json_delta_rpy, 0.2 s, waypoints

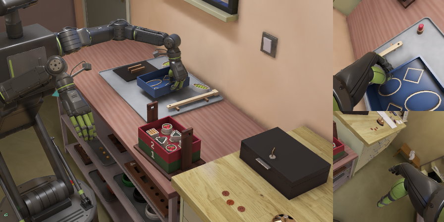R 559 -29 274, 0 0 -100, 100 0 0, 96, tips 15 -12 123, 21 106 124, 4 106 125, -13 107 122, -28 104 102. L 269 628 75, -37 2 -93, -93 5 37, 1, tips 15 -39 124, 24 -55 126, 6 -56 125, -10 -42 56, -22 -41 51. Base. Camera 1657 -608 1108, -64 55 -54, 65 76 0

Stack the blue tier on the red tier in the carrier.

{"right": {"position": {"x": -0.1, "y": -0.1, "z": 0.0}}, "left": {"position": {"x": 3.7, "y": -3.8, "z": 16.9}, "rotation": {"roll": 0.0, "pitch": 0.3, "yaw": 0.7}, "grip": 0.00, "thumb": {"thumb_x": 2.2, "thumb_y": -16.7, "thumb_z": -6.6}, "index": {"index_x": -2.4, "index_y": 9.2, "index_z": -3.6}, "middle": {"middle_x": -0.4, "middle_y": 6.2, "middle_z": -3.4}, "ring": {"ring_x": -0.2, "ring_y": -0.2, "ring_z": -0.2}, "little": {"little_x": 0.4, "little_y": 0.0, "little_z": -0.2}}, "base": {"forward": 0.1, "left": 0.0, "turn_left": 0.0}}
